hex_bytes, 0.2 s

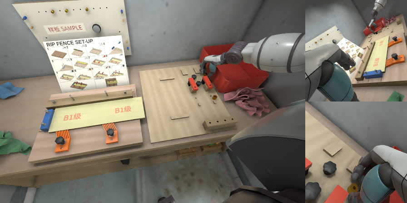R 356 608 678, 0 100 -1, -34 1 94, 32, tips 21 32 153, 33 84 155, 9 84 154. L -710 412 186, 26 94 23, -71 35 -62, 119, tips 21 14 152, 30 -130 154, 6 -130 154. Base. Head -27 54. Camera 653, 0 81 59, 100 0 0

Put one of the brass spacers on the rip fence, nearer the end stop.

7FB7FC876800800800BB8800800800800800800800800800800800800800800800000800800800800800800800800800800800800800800
